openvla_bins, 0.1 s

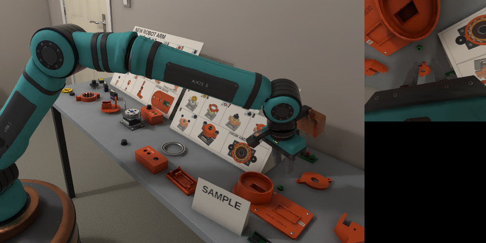R 291 124 736, 26 77 58, -46 -43 78, 34. Camera 508, 5 -89 -45

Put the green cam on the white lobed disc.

128 132 129 126 131 135 78
